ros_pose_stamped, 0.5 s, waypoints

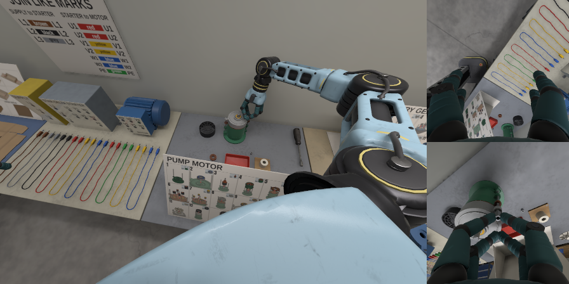R 476 -390 165, -10 22 -97, -91 -42 0, 4, tips 18 -10 130, 19 10 130, -19 6 130, -19 -4 131. L 399 382 354, 0 0 -100, 100 0 0, 112, tips 19 66 131, 19 -66 131, -19 -66 131, -19 66 131. Base. Head -26 57. Camera 116 -31 684, 48 -23 -84, -43 -90 0
right_pose: {position: {x: 0.4759, y: -0.3901, z: 0.1654}, orientation: {x: -0.838, y: 0.533, z: 0.103, w: 0.066}}
right_gripper: {position: 0.0040}
right_thumb: {thumb_x: 0.0180, thumb_y: -0.0098, thumb_z: 0.1301}
right_index: {index_x: 0.0186, index_y: 0.0104, index_z: 0.1301}
right_middle: {middle_x: -0.0186, middle_y: 0.0061, middle_z: 0.1301}
right_ring: {ring_x: -0.0186, ring_y: -0.0040, ring_z: 0.1305}
left_pose: {position: {x: 0.3986, y: 0.3820, z: 0.3543}, orientation: {x: -0.707, y: -0.707, z: 0.001, w: 0.002}}
left_gripper: {position: 0.1117}
left_thumb: {thumb_x: 0.0186, thumb_y: 0.0661, thumb_z: 0.1310}
left_index: {index_x: 0.0186, index_y: -0.0661, index_z: 0.1310}
left_middle: {middle_x: -0.0186, middle_y: -0.0661, middle_z: 0.1310}
left_ring: {ring_x: -0.0186, ring_y: 0.0661, ring_z: 0.1310}
base: {forward: 0.0000, left: 0.0000, turn_left: 0.000}
head: {pan: -0.450, tilt: 1.000}

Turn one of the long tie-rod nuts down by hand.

right_pose: {position: {x: 0.4940, y: -0.3929, z: 0.1667}, orientation: {x: -0.415, y: 0.902, z: 0.052, w: 0.109}}
right_gripper: {position: 0.0000}
right_thumb: {thumb_x: 0.0182, thumb_y: 0.0059, thumb_z: 0.1222}
right_index: {index_x: 0.0186, index_y: -0.0136, index_z: 0.1171}
right_middle: {middle_x: -0.0186, middle_y: -0.0160, middle_z: 0.1162}
right_ring: {ring_x: -0.0186, ring_y: 0.0193, ring_z: 0.1154}
left_pose: {position: {x: 0.3987, y: 0.3824, z: 0.3540}, orientation: {x: -0.707, y: -0.707, z: 0.001, w: 0.001}}
base: {forward: -0.0001, left: 0.0000, turn_left: 0.000}
head: {pan: -0.447, tilt: 1.000}
